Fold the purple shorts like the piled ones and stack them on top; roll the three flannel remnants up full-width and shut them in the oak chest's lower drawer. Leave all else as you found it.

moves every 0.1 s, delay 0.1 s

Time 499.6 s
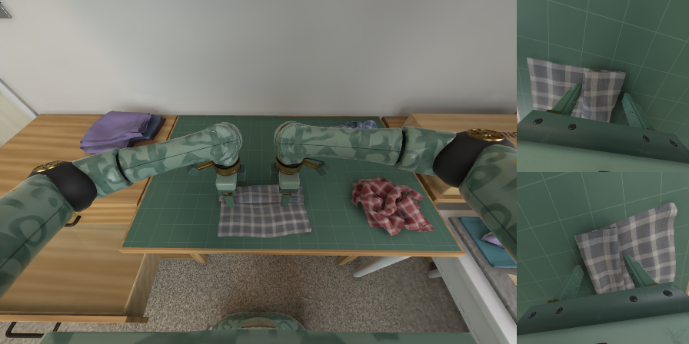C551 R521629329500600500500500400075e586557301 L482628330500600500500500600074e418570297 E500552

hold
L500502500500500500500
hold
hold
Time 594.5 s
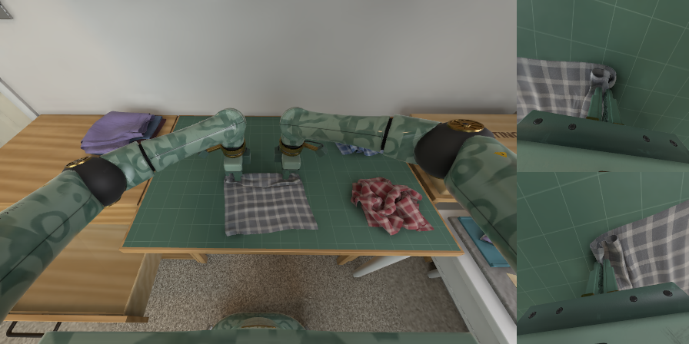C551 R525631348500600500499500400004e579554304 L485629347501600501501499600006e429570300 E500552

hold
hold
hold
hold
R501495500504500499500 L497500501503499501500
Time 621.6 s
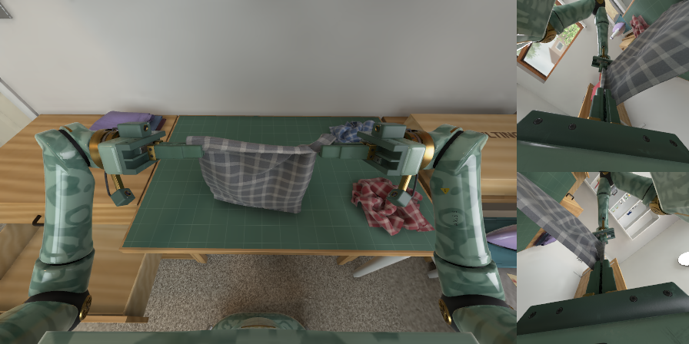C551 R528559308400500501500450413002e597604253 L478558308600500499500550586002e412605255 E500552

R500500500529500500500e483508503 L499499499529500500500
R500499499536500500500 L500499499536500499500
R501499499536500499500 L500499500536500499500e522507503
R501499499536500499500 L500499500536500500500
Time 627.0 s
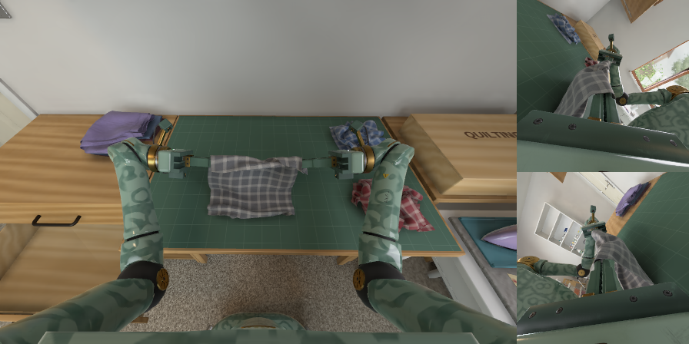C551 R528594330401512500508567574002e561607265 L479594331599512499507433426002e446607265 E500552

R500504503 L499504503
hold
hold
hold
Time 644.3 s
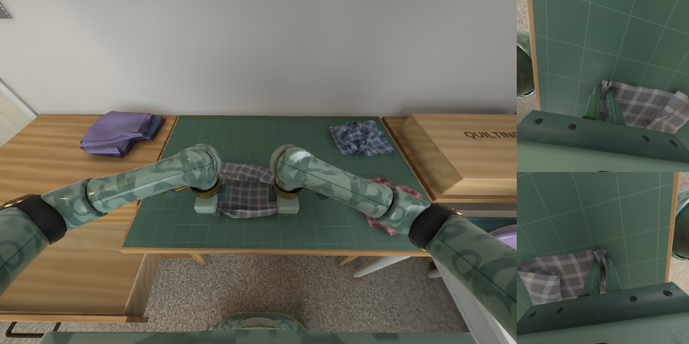C551 R519631315500600502499502400011e585587285 L471630317500600503500497600011e405579286 E500552

R500501499499500500495 L500502498499500500494
R500501499499500500495
hold
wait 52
R502488495501500500500 L502488494500500500500
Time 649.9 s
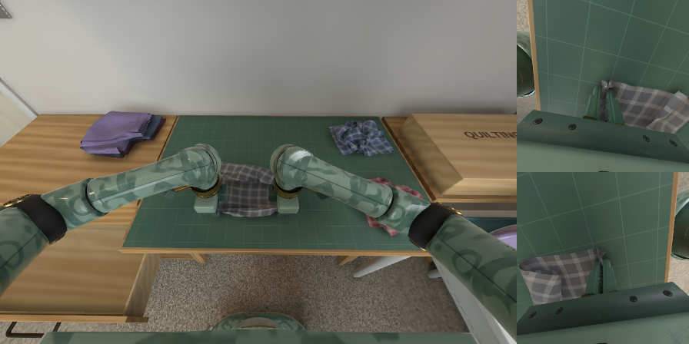C551 R519631315500600502499502400004e585587286 L471630317500600503500497600011e405579286 E500552

R504474492502500500500e509487507 L504475491501500500500
R506465491503500500500e510480511 L504466490502500500500
R506465491e510477513 L504466490502500500500
R505465491502500500500e509474514 L504466490502500501500
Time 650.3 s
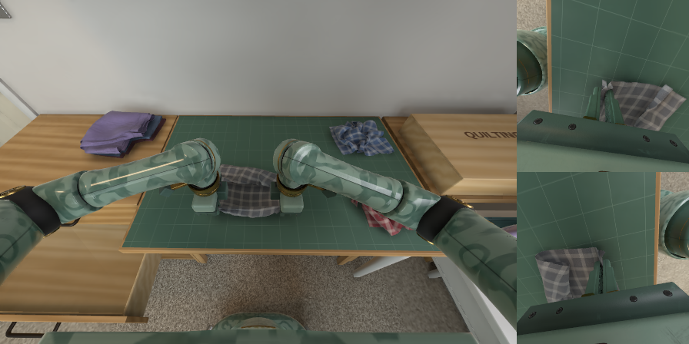C551 R520622313500600505499505400004e588582288 L472622314500600505500495600010e404574288 E500552

R505466492502500499500e508472514 L504466491502500501500
R505465492502500499500 L504465490
R505465491502500500500 L504466490502500500500
R505466491 L504466490502500500500
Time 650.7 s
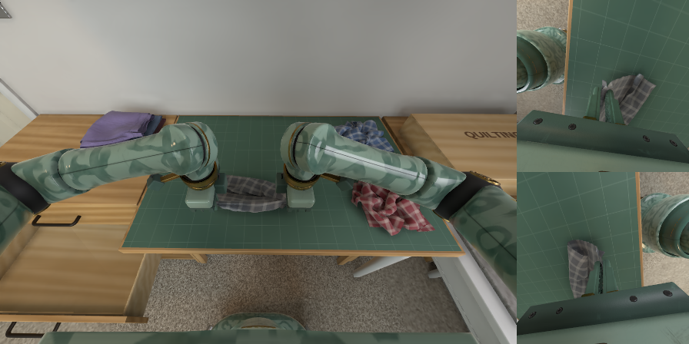C551 R522608309500600508499508400004e592571294 L474607310500600508500492600010e404564293 E500552

R505466491502500500500 L504466491502500500500e503473510
R505466491502500500500 L504466491502500500500e504473509
R504466491502500500500 L504466491502500500500
R505465492502500500500 L504466490502500501500
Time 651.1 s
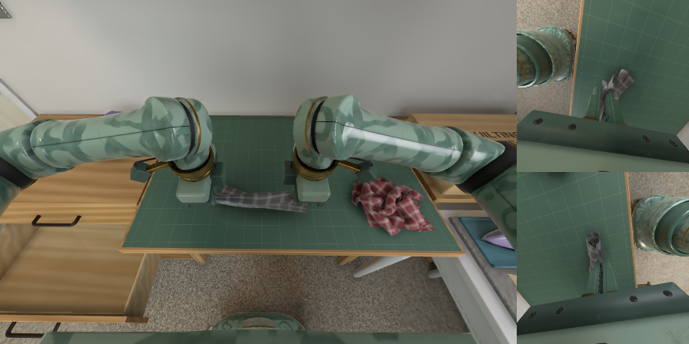C551 R525593306500599512499512401004e595557298 L476593306500599512500488599010e405552298 E500552

R505466491502500499500e503468504 L504467490502500501500
R503468488502500500500 L503468487
R500470484 L501470485501500500500
R500470482502500500500 L499471483502500500500
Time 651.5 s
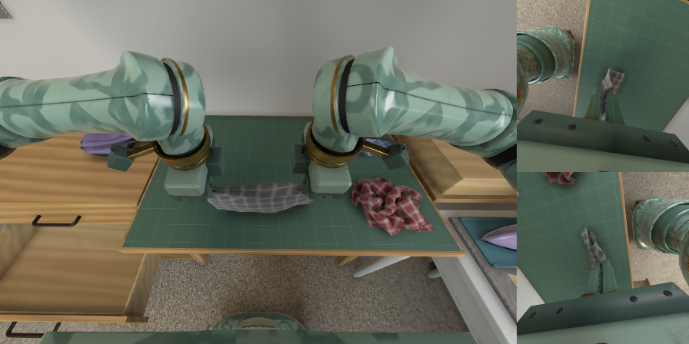C551 R526580302500599515499515401004e596544300 L478579302500599515500485599010e407538300 E500552

R500470482 L499470482502500500500e501470498
R500470482502500499500 L500470482502500500500e503472498
R500470483 L500471483
R500470483502500500500 L499471483501500500500
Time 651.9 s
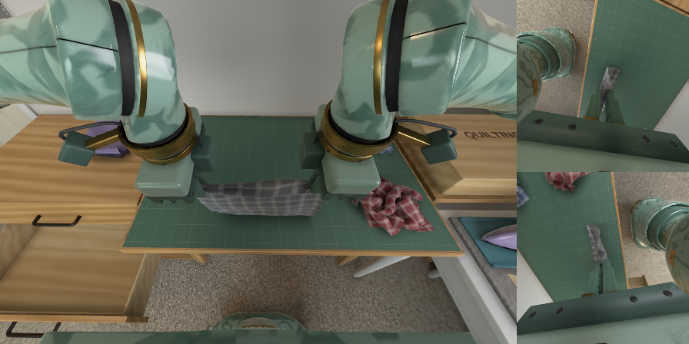C551 R526567295500598518499518402004e596528300 L478566295500598518500482598010e408525300 E500552

R500470483 L500470483502500500500
R500470482502500500500e500463489 L500470483
R500470482 L500470483502500501500
R500471482502499500500 L500470483
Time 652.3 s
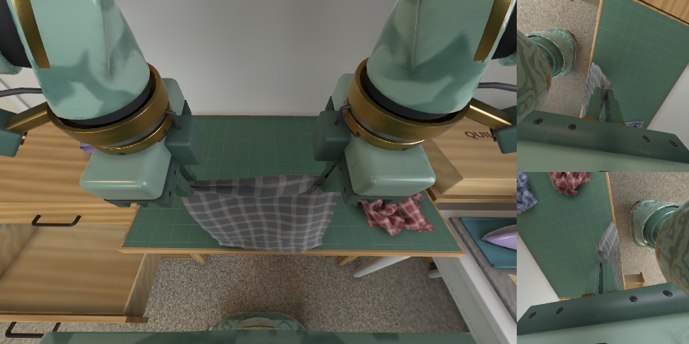C551 R526554288500598521499521402004e595513296 L478554288500598520500480598010e409511296 E500552

R500473483 L500473484502500500500
R500482490501500500500 L500482490
hold
hold
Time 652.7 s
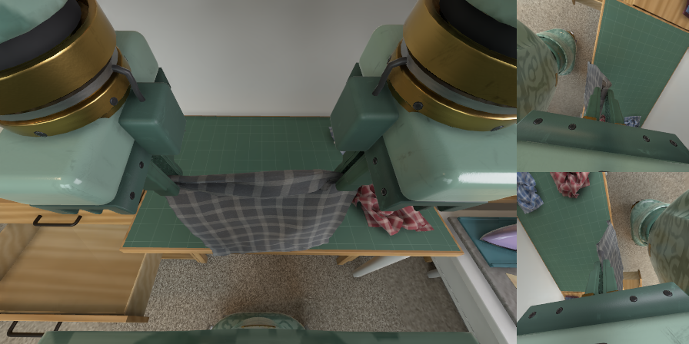C551 R526544282500597523500523403004e594502292 L478544282500597523501477597010e409500291 E500552

hold
hold
hold
hold
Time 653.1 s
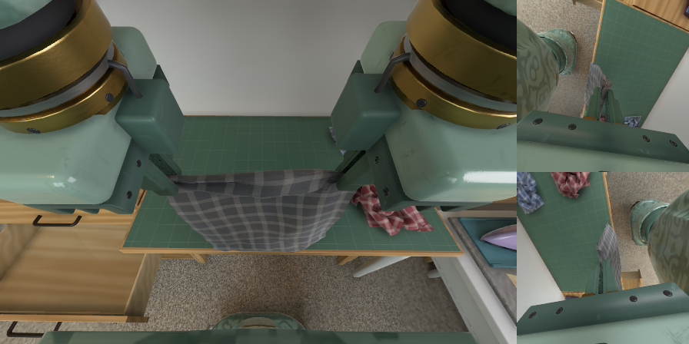C551 R526544282500597523499523403004e594502292 L478544282500597523501477597010e409500291 E500552

hold
hold
hold
hold
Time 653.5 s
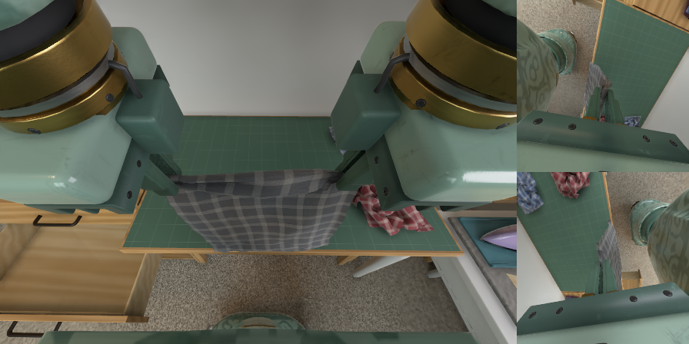C551 R526544282500597523499523403004e594502292 L478544282500597523501477597010e409500291 E500552

hold
hold
hold
hold
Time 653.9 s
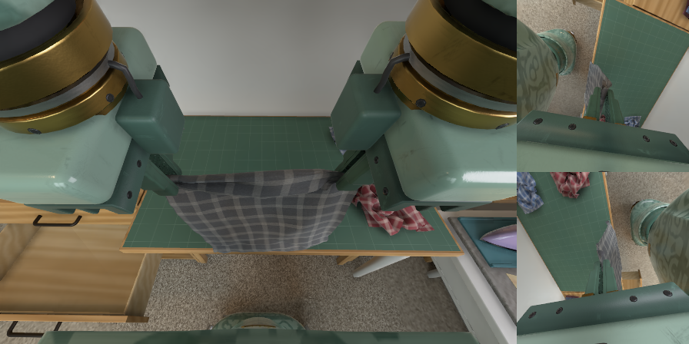C551 R526544282500597523499523403004e594502292 L478544282500597523501477597010e409500291 E500552

hold
hold
hold
hold
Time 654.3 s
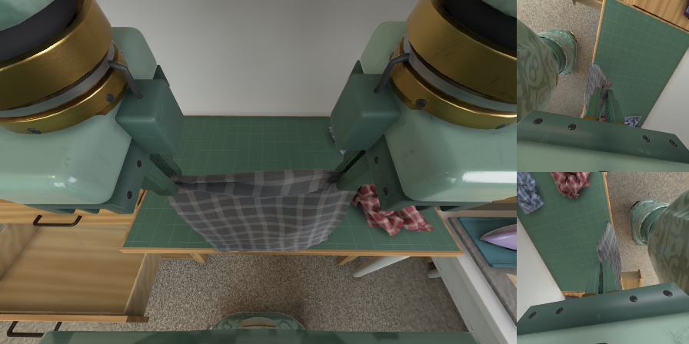C551 R526544282500597523499523403004e594502292 L478544282500597523501477597010e409500291 E500552

hold
hold
R500507492494500500500 L500507492494500500500
R500515486489500500500e502507502 L500515486489499500500
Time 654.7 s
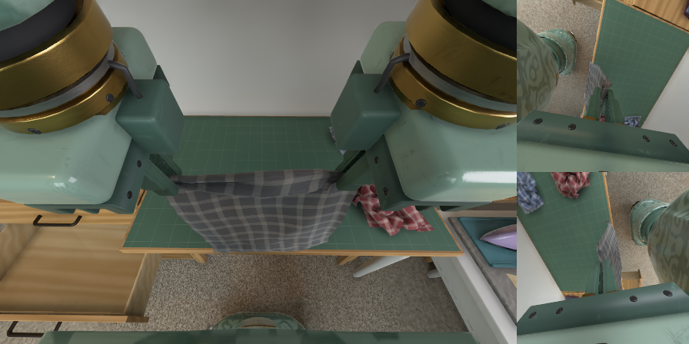C551 R526545282500598522499522402004e594502292 L478544282500597522501478597010e409500291 E500552

R500522490490500500500e502512504 L500522490490500500500e499515507
R500526497494500500500 L500527497493500500500e499518508
R500529501495500500500 L499529500495500500500e498524511
R500530501496500500500 L499529501496500500500
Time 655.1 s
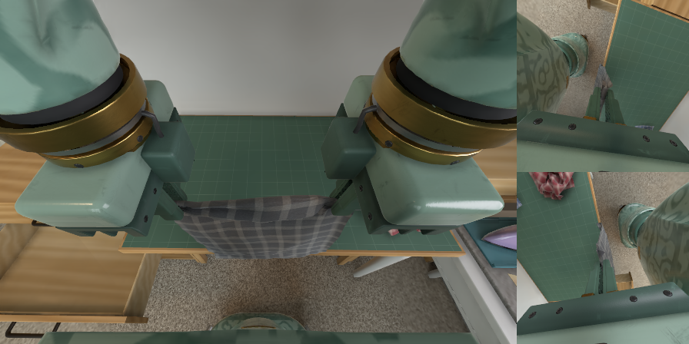C551 R526554278500600510500510400004e595507294 L478554278500600509500491600010e409506294 E500552

R501529501496500500500 L500529501497500500500
R501529503497500500500 L500529503497500500500
R501526513500500500500 L500526512500500500500
R500524524503500500500 L499524523503500500500
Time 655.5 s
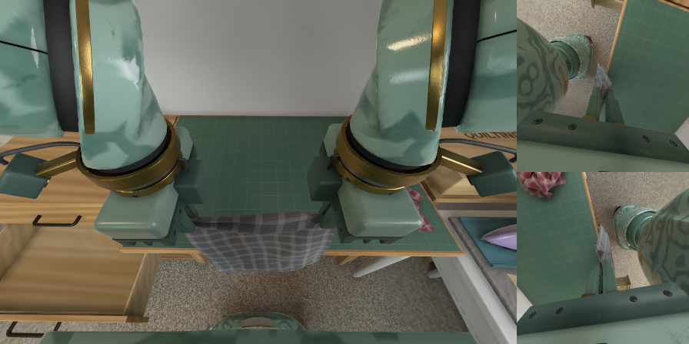C551 R526567280500600504500504400004e595518298 L478566280500600504500496600010e409517298 E500552

R500523530505500500500e503528504 L500523529505500500500e496527503
R501523531506500499500e503529503 L500523531506500500500e497530504
R501523530506500499500 L500523530506500500500
R500523530506500500500 L500523530506500500500
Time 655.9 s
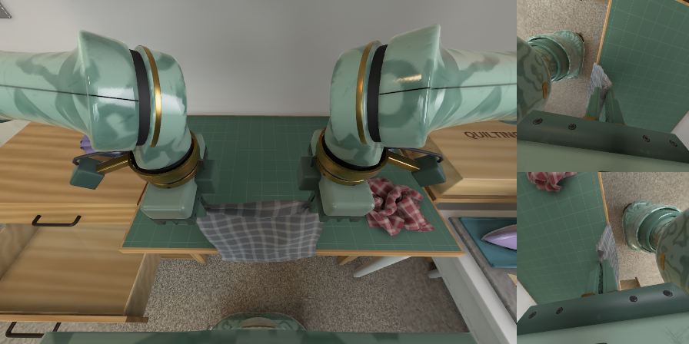C551 R526576291500599510500510401004e597529299 L478576292500599510500490599010e407528300 E500552

R500523530506500500500 L500522530507500500500
R501523531506500500500 L500522531507500500500
R501522531507500500500 L500523531506500500500
R501522531507500500500e501530496 L500523531506500500500
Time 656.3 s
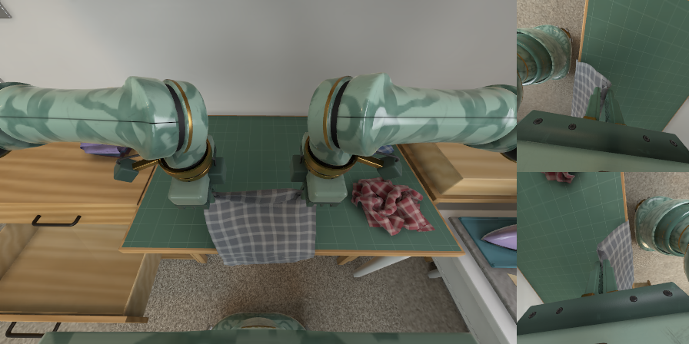C551 R526586304500598518500518402004e598541299 L478586304500598518500482598010e406539300 E500552

R501521531506500500500e500531495 L500521530506500500500
R501519531505501500500 L500518530505500500500e500527496
R501518531504500500500 L500517531504500500500
R500517530504500500500 L500518531505500500500
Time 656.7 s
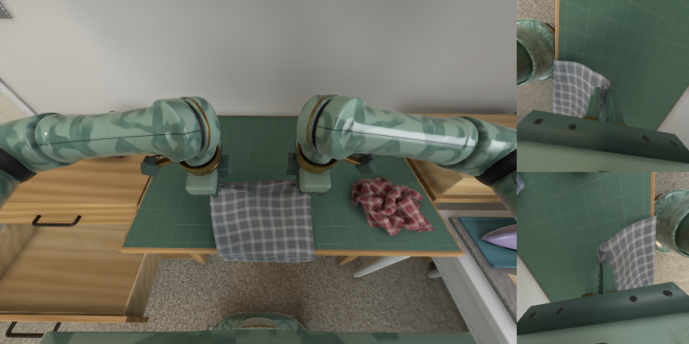C551 R526596317500597525499525403004e598553297 L478595317500597524500476597010e406551299 E500552

R501517531505500500500 L500518531505500499500
R501517531505500500500 L500517530505500499500
R501517531505500500500 L500517531505500500500
R500517531505500500500 L500517531505500500500
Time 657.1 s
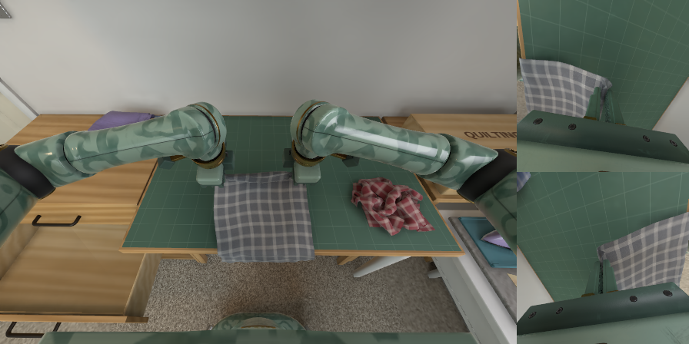C551 R527604329500596529500529404004e596561296 L478603329500596530500470596010e408560297 E500552

R500517531505500500500 L500517531504500500500
R501517530504500500500 L500517531504500500500
R501517530504500500500 L500517531505500500500
R501516531505500500500 L500516531505500500500
